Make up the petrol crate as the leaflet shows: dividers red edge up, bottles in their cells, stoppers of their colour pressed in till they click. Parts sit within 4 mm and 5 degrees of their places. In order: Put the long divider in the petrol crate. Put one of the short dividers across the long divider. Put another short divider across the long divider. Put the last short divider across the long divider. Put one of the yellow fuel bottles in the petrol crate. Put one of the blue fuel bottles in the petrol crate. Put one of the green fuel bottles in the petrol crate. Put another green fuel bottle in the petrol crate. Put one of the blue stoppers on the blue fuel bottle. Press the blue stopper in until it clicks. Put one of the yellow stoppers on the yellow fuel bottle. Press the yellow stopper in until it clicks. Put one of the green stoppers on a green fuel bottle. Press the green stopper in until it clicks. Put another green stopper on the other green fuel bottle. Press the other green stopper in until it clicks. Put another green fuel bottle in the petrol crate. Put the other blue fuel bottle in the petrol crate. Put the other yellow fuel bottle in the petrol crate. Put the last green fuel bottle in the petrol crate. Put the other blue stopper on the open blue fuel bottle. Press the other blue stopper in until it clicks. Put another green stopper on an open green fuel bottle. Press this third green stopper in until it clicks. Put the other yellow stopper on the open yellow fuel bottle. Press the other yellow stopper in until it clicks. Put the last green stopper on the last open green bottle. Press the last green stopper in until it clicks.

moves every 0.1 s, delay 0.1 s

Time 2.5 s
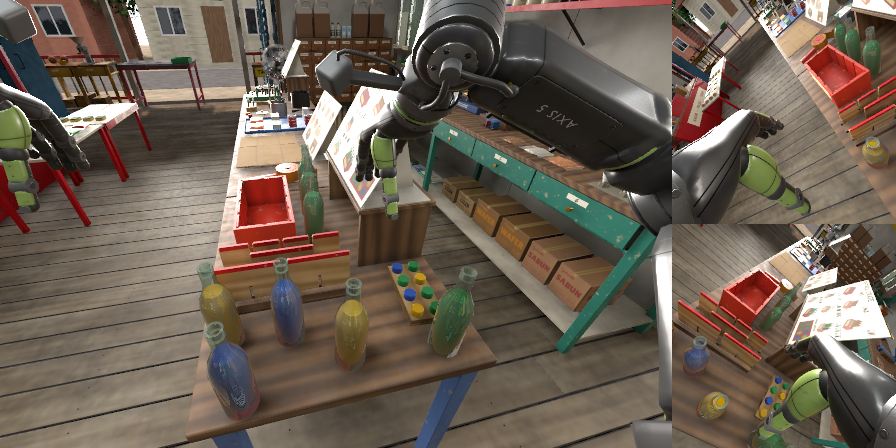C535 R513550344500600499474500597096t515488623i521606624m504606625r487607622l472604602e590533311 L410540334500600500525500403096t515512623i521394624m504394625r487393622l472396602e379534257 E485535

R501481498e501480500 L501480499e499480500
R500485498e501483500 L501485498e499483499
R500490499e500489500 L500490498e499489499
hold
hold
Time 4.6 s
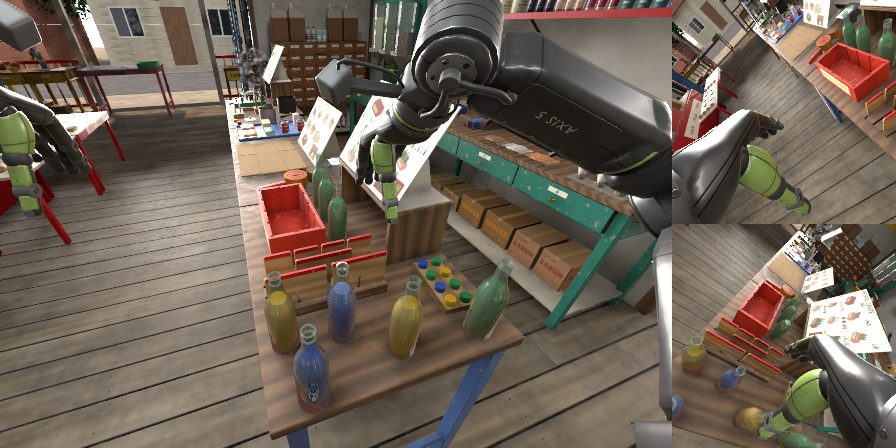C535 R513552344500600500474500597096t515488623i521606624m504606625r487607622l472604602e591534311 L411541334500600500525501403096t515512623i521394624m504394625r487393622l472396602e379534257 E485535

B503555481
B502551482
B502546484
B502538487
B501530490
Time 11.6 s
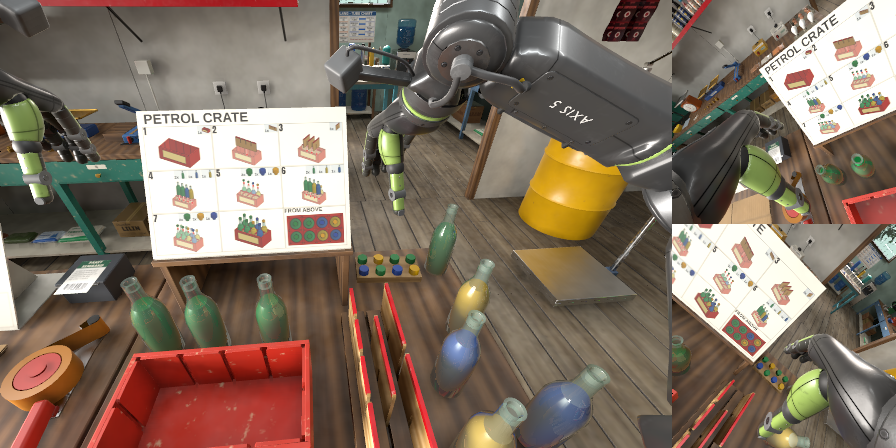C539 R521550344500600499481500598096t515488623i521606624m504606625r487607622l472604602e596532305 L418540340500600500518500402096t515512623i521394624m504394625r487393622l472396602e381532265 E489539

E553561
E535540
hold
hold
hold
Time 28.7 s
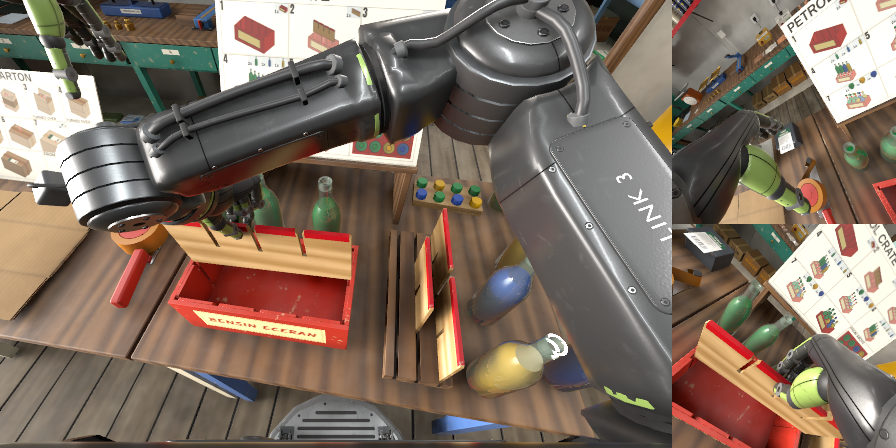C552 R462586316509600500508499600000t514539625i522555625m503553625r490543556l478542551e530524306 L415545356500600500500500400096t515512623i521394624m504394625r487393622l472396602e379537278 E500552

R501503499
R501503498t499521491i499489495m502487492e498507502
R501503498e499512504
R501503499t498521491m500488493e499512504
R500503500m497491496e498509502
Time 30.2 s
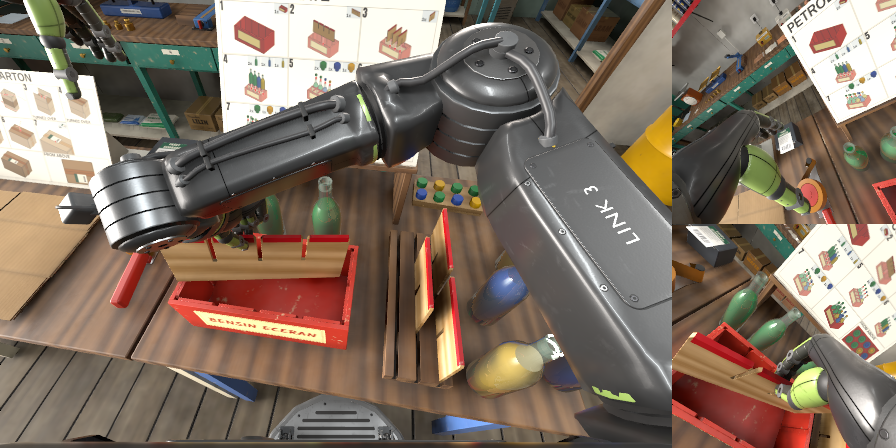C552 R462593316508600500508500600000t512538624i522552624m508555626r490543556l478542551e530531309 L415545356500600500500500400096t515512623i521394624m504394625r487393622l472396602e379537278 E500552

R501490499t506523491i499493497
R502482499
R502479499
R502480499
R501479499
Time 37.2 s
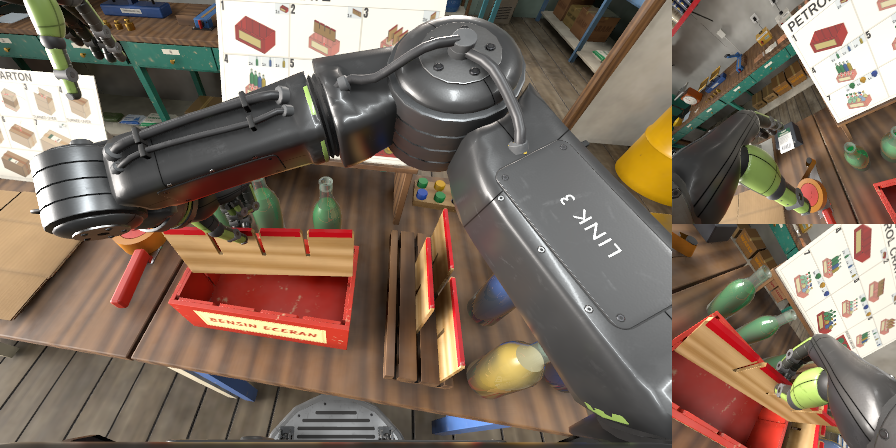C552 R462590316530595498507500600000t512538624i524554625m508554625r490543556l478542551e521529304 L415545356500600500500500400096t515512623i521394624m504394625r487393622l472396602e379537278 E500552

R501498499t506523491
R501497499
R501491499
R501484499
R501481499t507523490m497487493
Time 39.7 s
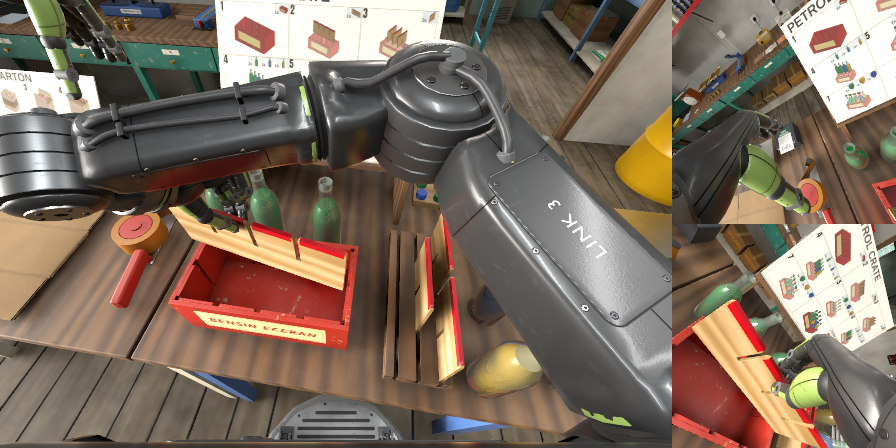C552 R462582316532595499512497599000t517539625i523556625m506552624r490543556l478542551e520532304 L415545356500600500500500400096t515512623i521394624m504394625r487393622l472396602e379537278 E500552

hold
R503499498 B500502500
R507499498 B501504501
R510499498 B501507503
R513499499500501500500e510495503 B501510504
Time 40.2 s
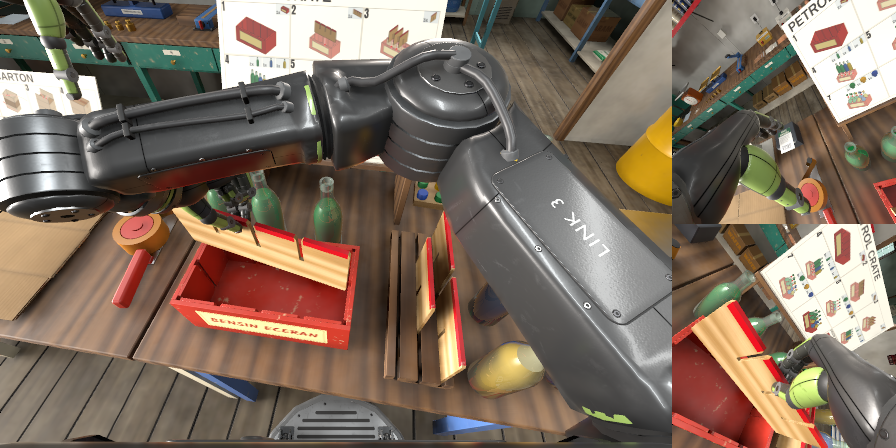C552 R464582316532595499512497599000t517539625i523556625m506552624r490543556l478542551e521532305 L415545356500600500500500400096t515512623i521394624m504394625r487393622l472396602e379537278 E500552

R515499498t501523491e512492503 B502513504
R516498497500501500500e513495504 B502514504
R517498498e514497505 B502514505
R518498498499501500500e513496504 B502513505
R517498498e511496503 B502512504
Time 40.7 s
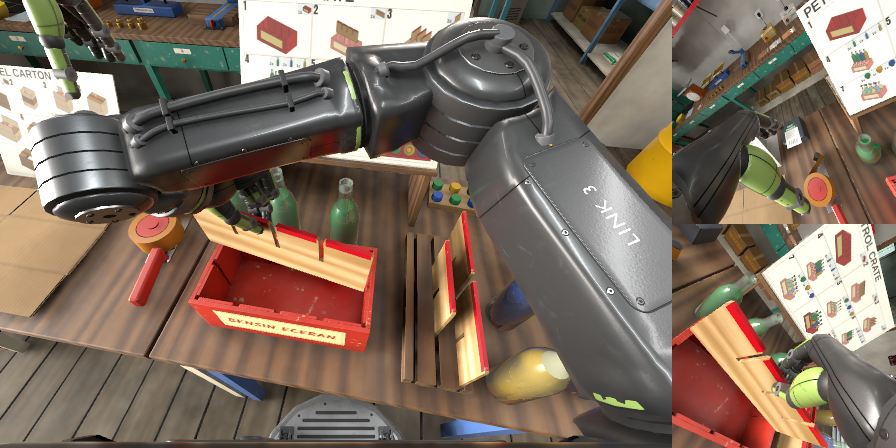C552 R473582316532595498514497599000t516539625i523556625m506552624r490543556l478542551e530529308 L415545356500600500500500400096t515512623i521394624m504394625r487393622l472396602e380537278 E500552

R514499498500501500500e508498502 B502510503
R510499497e505498501 B501507502
R507499498t500523490m499490495 B501504502
hold
hold
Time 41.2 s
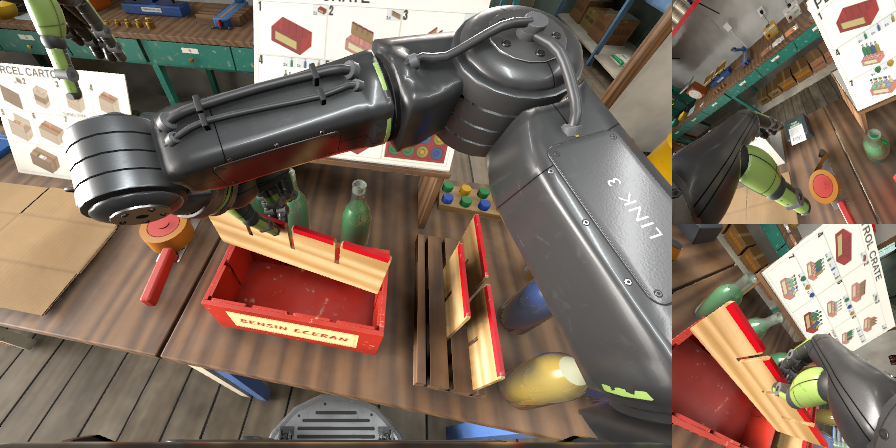C552 R477582315532595498515497599000t516539625i522556625m505553625r490543556l478542551e533528309 L415545356500600500500500400096t515512623i521394624m504394625r487393622l472396602e380537278 E500552

hold
Re498493497
Re498484494
Re497478491
Re497478490
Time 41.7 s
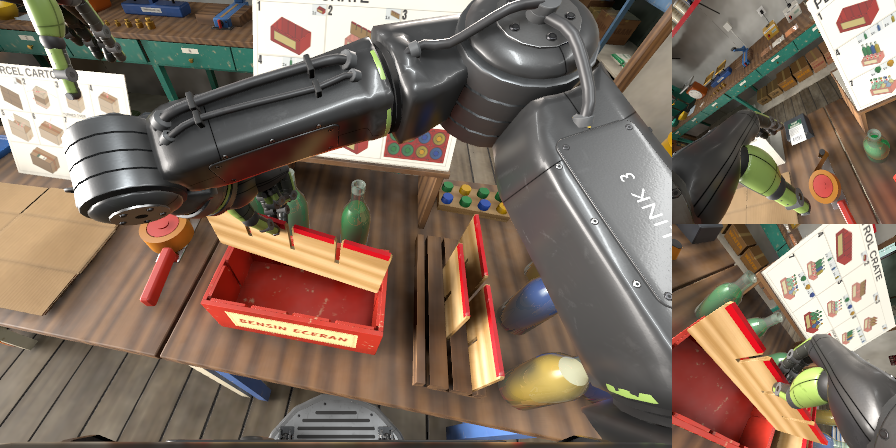C552 R477582315532595498515497599000t515539625i522556625m505553625r490543556l478542551e532522306 L415545356500600500500500400096t515512623i521394624m504394625r487393622l472396602e379537278 E500552

hold
hold
hold
Rt500522491
hold
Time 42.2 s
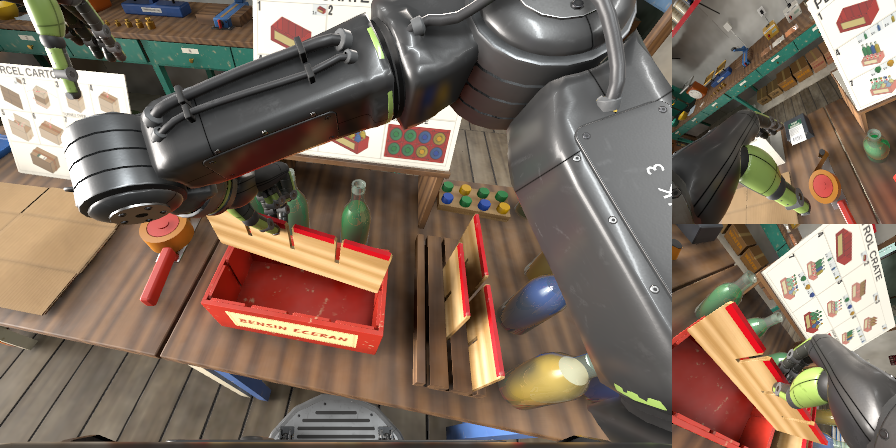C552 R477582315532595498515497599000t515539625i522556625m505553625r490543556l478542551e532519305 L415545356500600500500500400096t515512623i521394624m504394625r487393622l472396602e379537278 E500552

hold
R501499498500499500500
R501499499499498499500
R501500499499497498500
R500500499499496498500
R500500499499496498500t499522491i499490496
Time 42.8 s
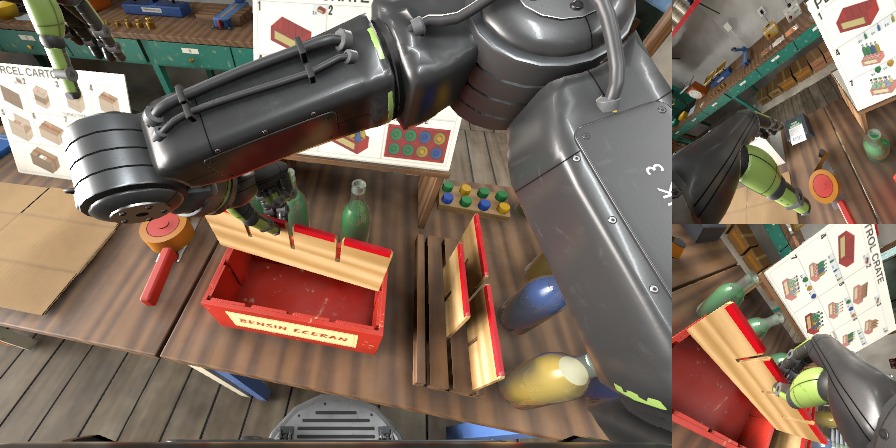C552 R477582315534594497512498599000t515539625i522555625m505553625r490543556l478542551e532519305 L415545356500600500500500400096t515512623i521394624m504394625r487393622l472396602e379537278 E500552

R500500499498497498500
R500501498498497498500
R501500499499497498500
R501500499499497499500
R501500499499497499500
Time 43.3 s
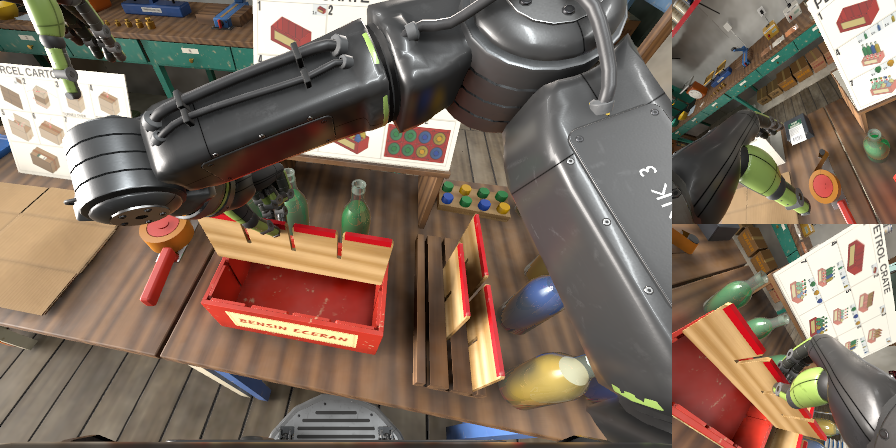C552 R476583315538593497506501600000t515539625i523555625m505553625r490543556l478542551e532520305 L415545356500600500500500400096t515512623i521394624m504394625r487393622l472396602e379537278 E500552

R501500499499497498500
R500501499499497498500
R500503498e497499499
R501505498
hold
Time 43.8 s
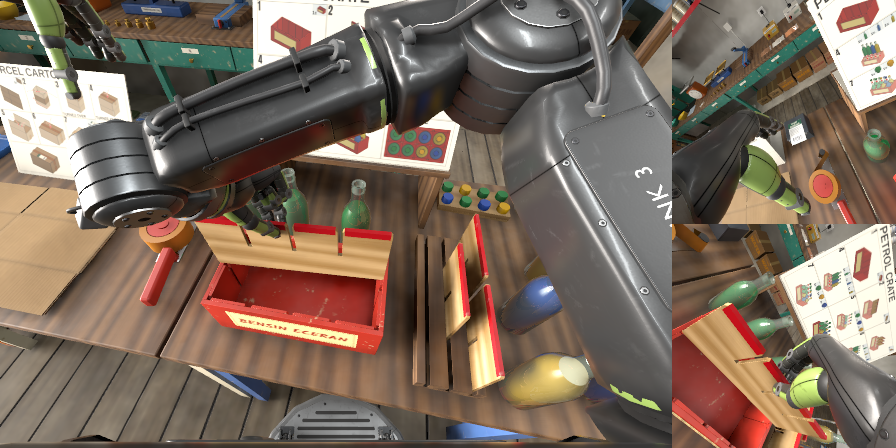C552 R476585315540592497501503600000t515539625i523555625m505553625r490543556l478542551e531520305 L415545356500600500500500400096t515512623i521394624m504394625r487393622l472396602e379537278 E500552

R501501499
hold
hold
R501499498500501500500
R501499498501502499500
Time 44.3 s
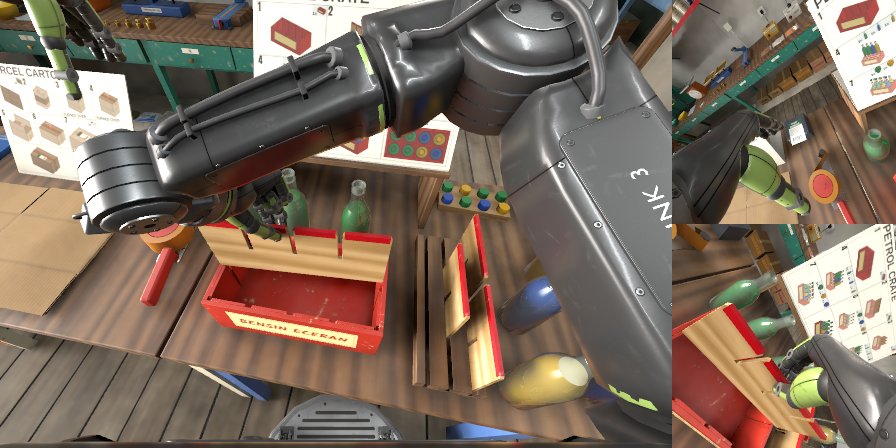C552 R476586315540592497501503600000t515539625i523555625m505553625r490543556l478542551e531521305 L415545356500600500500500400096t515512623i521394624m504394625r487393622l472396602e379537278 E500552

R501499498501502499500
R501500498501502499500
hold
R502500499501502499500
R502499499t498522490
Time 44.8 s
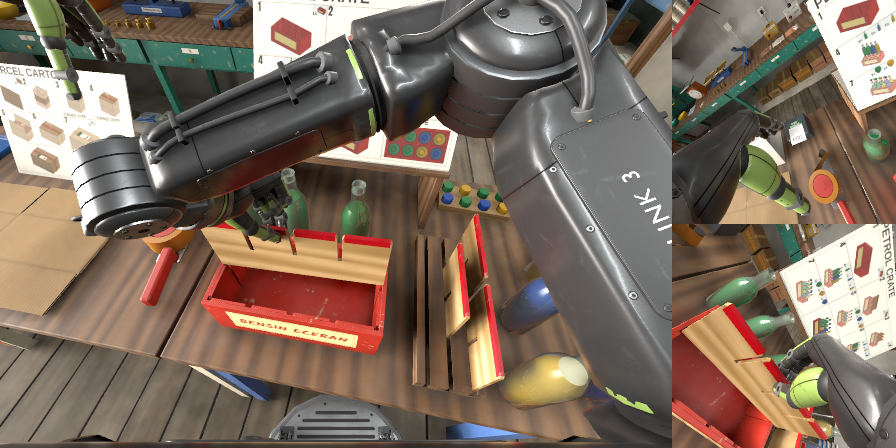C552 R476586315541591497505501600000t515539625i523555625m505553625r490543556l478542551e529521304 L415545356500600500500500400096t515512623i521394624m504394625r487393622l472396602e379537278 E500552

hold
hold
hold
R501499499501501500500
R501499499502502499500e495507501
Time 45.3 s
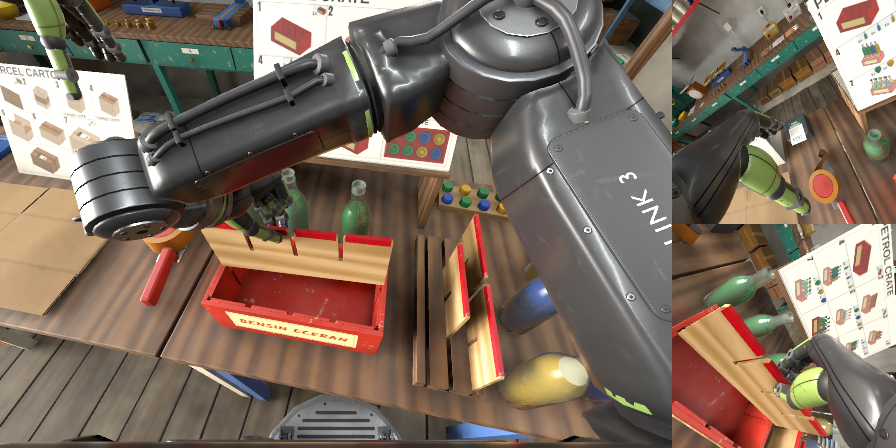C552 R476586315541591497506501600001t514538624i523555625m505553625r490543556l478542551e528521304 L415545356500600500500500400096t515512623i521394624m504394625r487393622l472396602e379537278 E500552

R501499499502502499500
hold
hold
hold
R501499499501501500500
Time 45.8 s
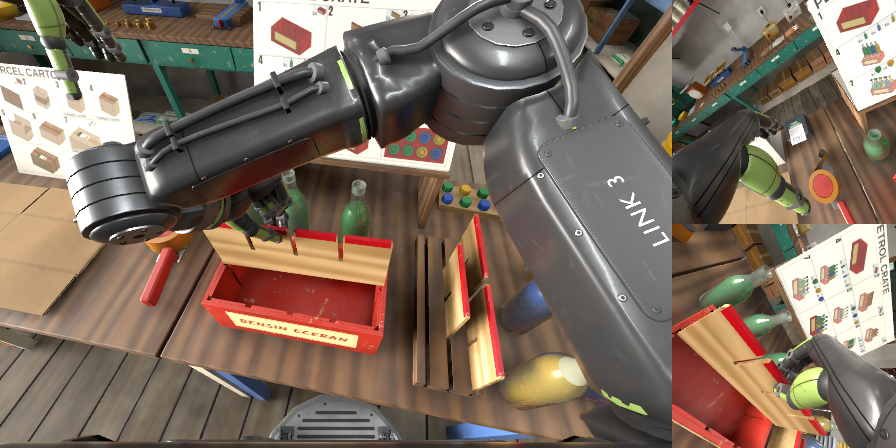C552 R476586315542591498508498600001t514538624i523555625m505553625r490543556l478542551e528523305 L415545356500600500500500400096t515512623i521394624m504394625r487393622l472396602e379537278 E500552

hold
hold
hold
R501500499
R501502498
R501503498
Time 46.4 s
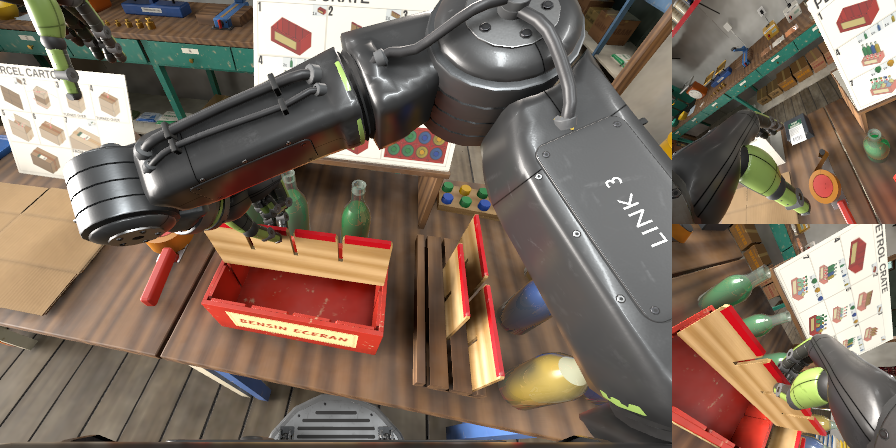C552 R476587315542591498509498600001t514538624i523555625m505553625r490543556l478542551e527523305 L415545356500600500500500400096t515512623i521394624m504394625r487393622l472396602e379537278 E500552

R501503499
R501502499
hold
hold
hold
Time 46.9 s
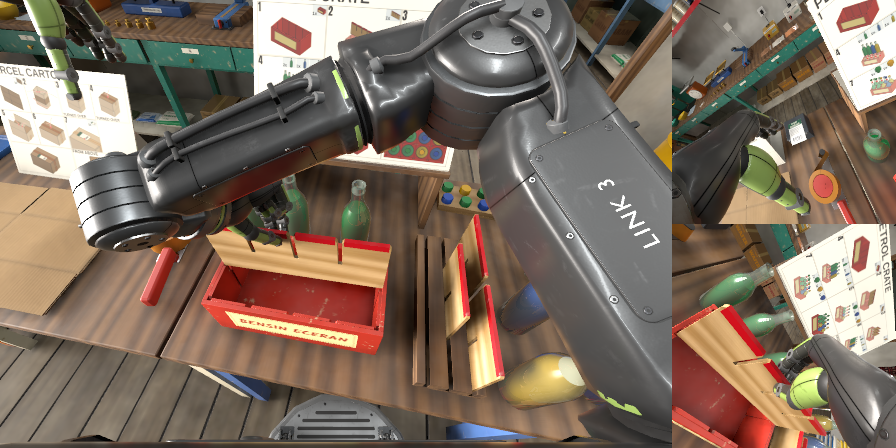C552 R476588315542591498509498600001t514538624i523555625m505553625r490543556l478542551e527524305 L415545356500600500500500400096t515512623i521394624m504394625r487393622l472396602e379537278 E500552

R500499499
R500499499500500499500e498508502
R500501499e498511503
R501502499500500500500e499510503
R501503499500500501500e500508503
R502504499
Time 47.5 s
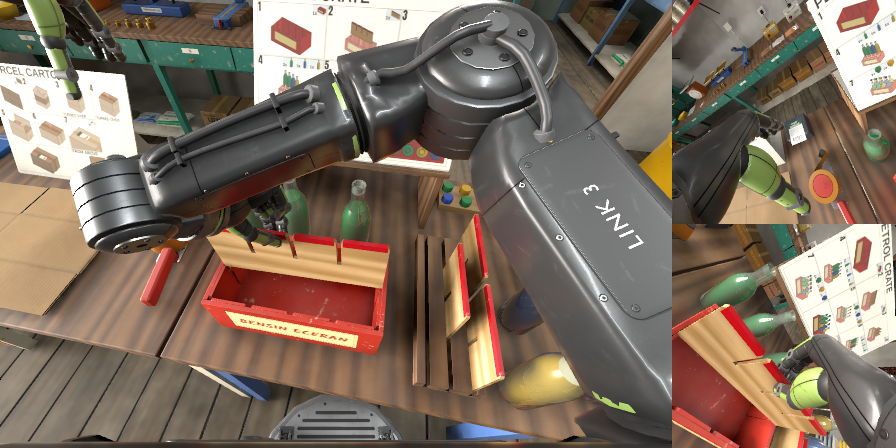C552 R476590315542591498509498600001t514538624i523555625m505553625r490543556l478542551e527528306 L415545356500600500500500400096t515512623i521394624m504394625r487393622l472396602e379537278 E500552

R502504499
R502504499500500501500
R502503498t500522491m500489494
hold
R501500499
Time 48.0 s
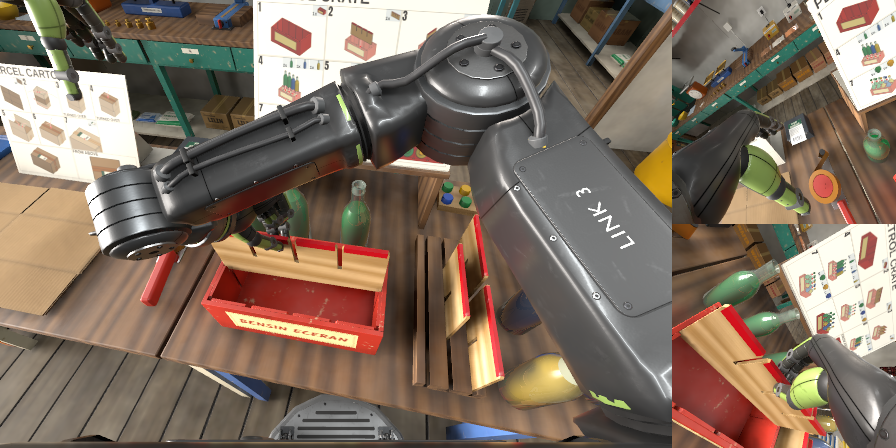C552 R476592315541591498509498600001t514538624i523555625m506553625r490543556l478542551e527530307 L415546356500600500500500400096t515512623i521394624m504394625r487393622l472396602e379537278 E500552

hold
hold
R503506498500500501500
R505514498501500503500e504515505
R504521499e503526507
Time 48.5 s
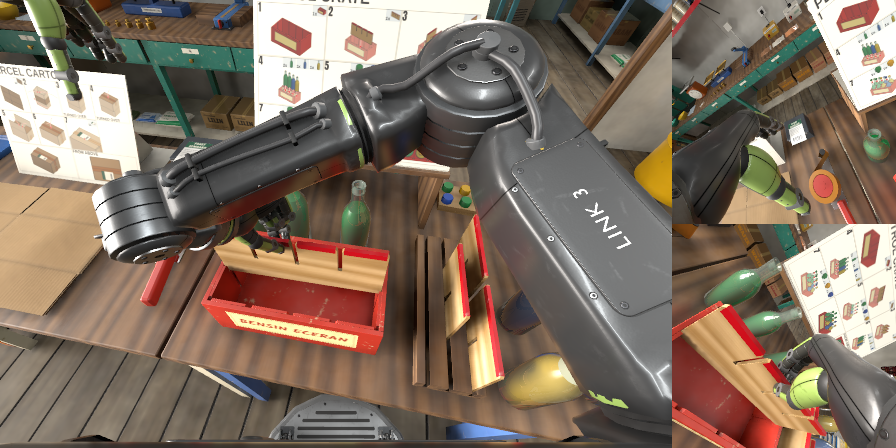C552 R477596315540592498509498600001t514538624i523555625m506553625r490543556l478542551e529532308 L415545356500600500500500400096t515512623i521394624m504394625r487393622l472396602e379537278 E500552

R502525499e500531506
R501530499e499538505
R501532499e501541504
R501526499e501535502 Le500500500
R502519498e501528500
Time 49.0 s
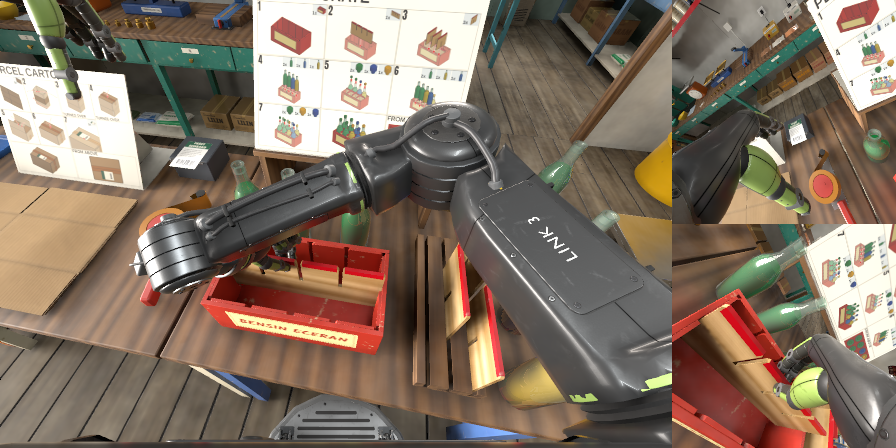C552 R477611315539592498509498600001t514538624i523555625m506553625r490543556l478542551e529551310 L415545356500600499500499400096t515512623i521394624m504394625r487393622l472396602e379537278 E500552

R501513498e500520499
R501511499t500517493i499493497m500491495e501516499
R501506499t500506498i500498499m500497498
Rt500499500i500501500m500501500
Rt500497500i500503500m500503500
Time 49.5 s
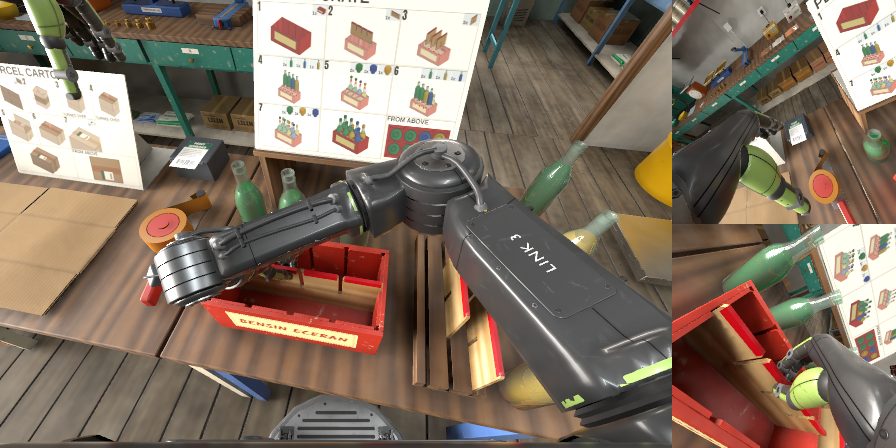C552 R477616315539592499509497600003t515537625i524556625m506554625r490543556l478542551e529558310 L415545356500600500500500400096t515512623i521394624m504394625r487393622l472396602e379537278 E500552

Rt500495500i500505500m499505500
Rt500493500i500508500m500508500r500498504l500498504
Rt500496500i500504501r500499503l500499503
Rm501503501r500498507l501498506
Rr500499504l501500503
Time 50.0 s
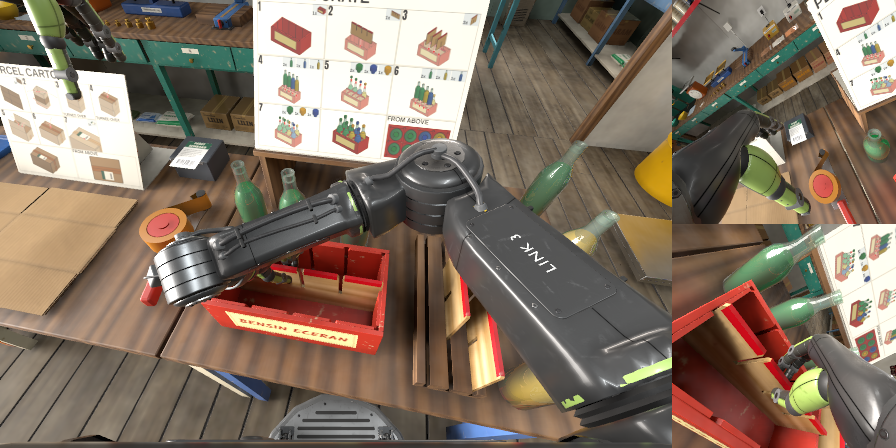C552 R477616315539592499509498600017t514531625i523562626m506563625r490541560l478540554e529558310 L415545356500600500500500400096t515512623i521394624m504394625r487393622l472396602e379537278 E500552

Rl500500503
Rr500500502l500500502
Rr500500502
Rr500500502
R501498499r500500502l500500501 L500499499
R501489499e501491501 L490499499
R503479499500499501500t500499500i500501500m500501500e502482502 L480499499
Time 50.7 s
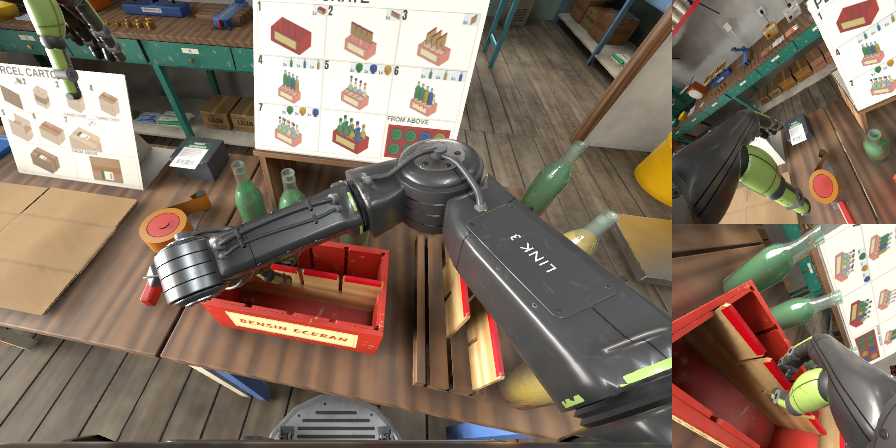C552 R477616315539592499509498600016t515531625i523562626m507562626r490540565l478540559e529557310 L414545356500600500500500400096t515512623i521394624m504394625r487393622l472396602e379537277 E500552

R513476499499496501500l501499501e515478506 L476499498
R524479499498493502500 L479499498
R531484499498488503500 L490498499
R534489499497484504500e547481507
R535493500496483504500e549475503
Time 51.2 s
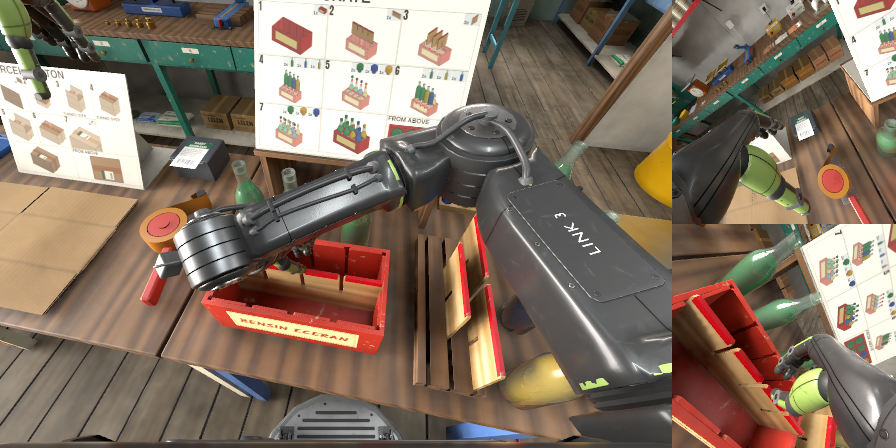C552 R487606315535594502495500600018t514530625i523563626m507563626r490540566l479539560e547547314 L405545357500600500500500400096t515512623i521394624m504394625r487393622l472396602e377538275 E500552

R534494499496482503500
R532494498497482504500 L500499498501500500500
R533495499497482504500
R533496499496482504500
R533496499496482504500
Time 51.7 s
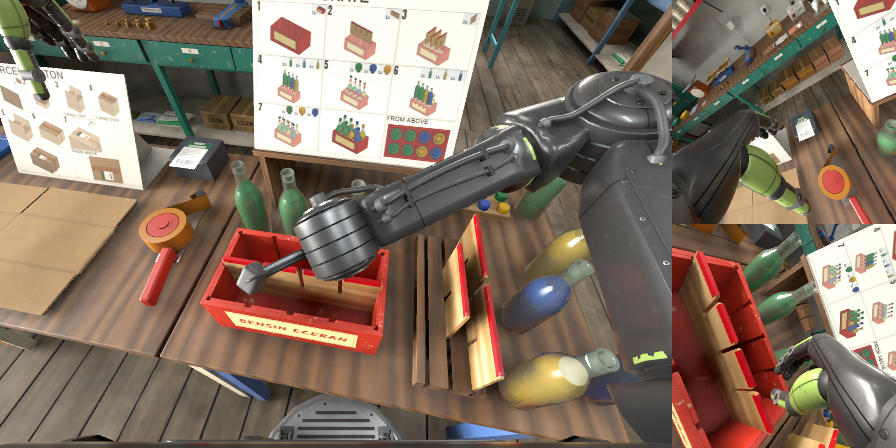C552 R504603316527596506461505592018t514530625i523563626m507563626r490540566l479539560e578542311 L404545356500600500500500400096t515512623i521394624m504394625r487393622l472396602e376538274 E500552

R534497499497482504500e564507473
R534497500497483504500 L501498499
R534498500496483504500
R533497500496482504500
R534498499496482504500
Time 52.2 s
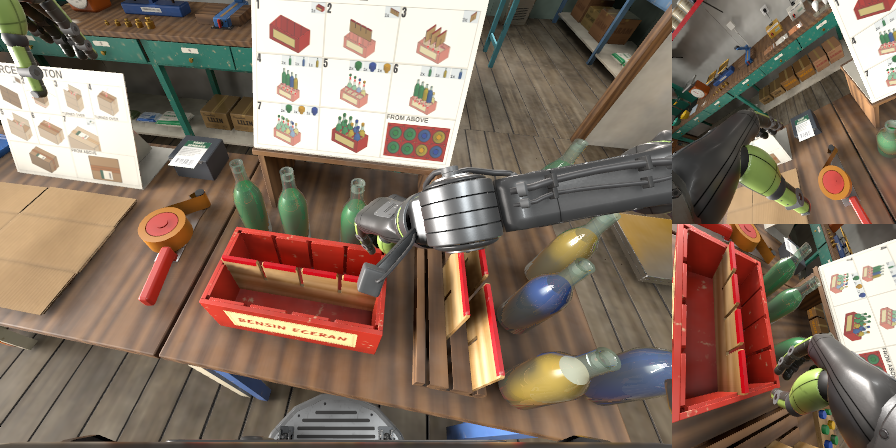C552 R522601316517598507432507573018t514530625i523563626m507563626r490540566l479539560e610544291 L404544357500600500500500400096t515512623i521394624m504394625r487393622l472396602e376538274 E500552

R534499500497482504500
R534499500497482504500
R533500500496482504500e525502460
R533500501496482504500e518502466
R534501501497482504500e514505470
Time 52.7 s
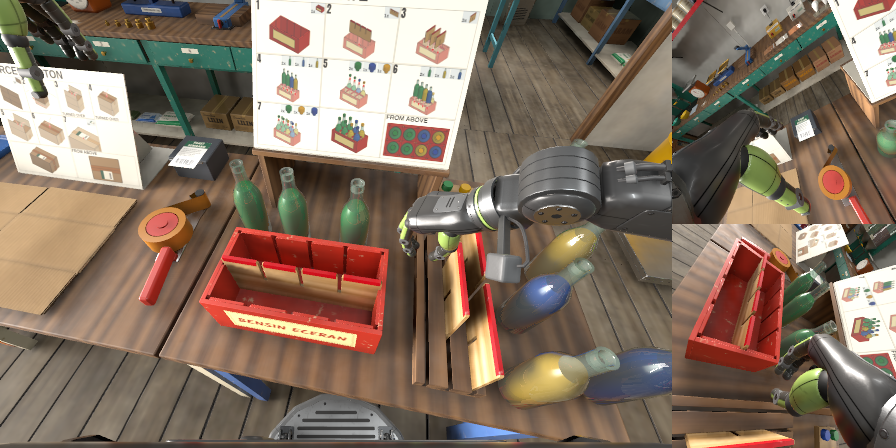C552 R539602317507600504411505546018t514530625i523563626m507563626r490540566l479539560e626547268 L404545357500600500500500400096t515512623i521394624m504394625r487393622l472396602e376538274 E500552

R534503500497482504500e509506476
R533505500497483503500
R528509499498488502500
R521510499499493501500
R512507499
